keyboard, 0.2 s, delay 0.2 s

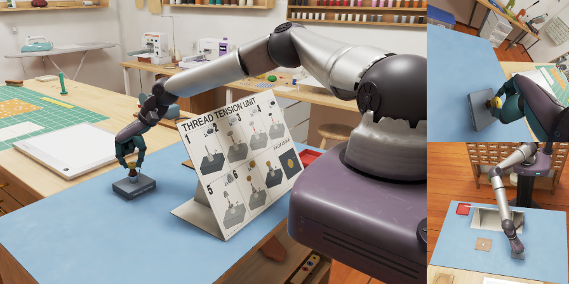R -239 455 911, 2 100 1, -100 2 -4, 11, tips 15 29 124, 15 65 125, 6 45 62, -10 43 56, -22 42 51. Base. Camera 546, 0 39 92, 100 1 0

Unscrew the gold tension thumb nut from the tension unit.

> s1 q4 thumb -1 -11 2 index -1 10 2
